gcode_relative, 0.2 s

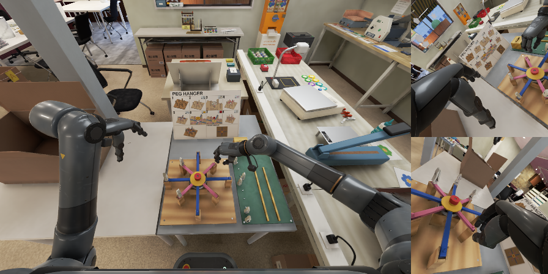R 518 -77 143, 6 17 -98, 40 90 18, 13, tips 17 32 123, 25 62 124, 6 62 125, -13 41 66. L 459 253 342, -1 1 -100, -94 34 1, 96, tips 17 13 122, 29 -106 123, 6 -107 125, -18 -107 121. Base. Head 0 49. Camera 128 -1 756, 66 0 -75, 0 -100 0

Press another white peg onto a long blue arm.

T1 G91 G1 X19.6 Y-25.1 Z-10.1 A-0.5 B0.0 C-16.4 S14.5
